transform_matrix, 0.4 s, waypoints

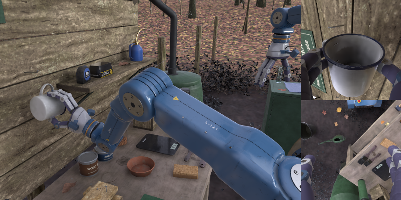R 548 -224 450, 0 0 -100, 0 100 0, 126, tips 0 -75 146, 12 74 147, -12 74 147. L 707 599 409, 58 70 41, 28 31 -91, 74, tips 0 49 145, 12 -42 146, -12 -43 146. Camera -136 577 708, 87 -35 -34, -38 -93 0
right matrix: -1.000 0.000 -0.003 0.548 0.000 1.000 -0.001 -0.224 0.003 -0.001 -1.000 0.450; gripper: 0.126; thumb: 0.000 -0.075 0.146; index: 0.012 0.074 0.147; middle: -0.012 0.074 0.147
left matrix: 0.767 0.276 0.579 0.707 -0.641 0.309 0.702 0.599 0.015 -0.910 0.414 0.409; gripper: 0.074; thumb: 0.000 0.049 0.145; index: 0.012 -0.042 0.146; middle: -0.012 -0.043 0.146

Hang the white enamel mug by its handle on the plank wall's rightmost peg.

right matrix: -1.000 0.000 -0.002 0.547 0.000 1.000 0.000 -0.225 0.002 0.000 -1.000 0.450
left matrix: 0.733 0.341 0.588 0.748 -0.673 0.238 0.700 0.596 0.099 -0.909 0.404 0.451; gripper: 0.059; thumb: 0.000 0.030 0.144; index: 0.012 -0.027 0.145; middle: -0.012 -0.027 0.145
